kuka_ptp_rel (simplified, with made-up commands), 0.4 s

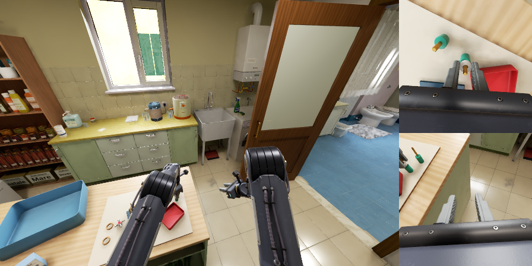R joints -12 49 -43 109 -72 -49 36, 561 -226 139, 64 43 -64, 56 -83 0, 34. L joints -30 77 -38 61 22 55 123, 604 62 59, 0 1 -100, -87 -50 0, 21. Torso joints 522. Base. Camera 64 -13 822, 85 -12 -51, -13 -99 0

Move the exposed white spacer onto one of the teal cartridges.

L: PTP_REL {A1 0.28, A2 0.53, A3 0.09, A4 -0.27, A5 0.05, A6 -0.20, A7 -0.01}
L: GRIP(32.6)
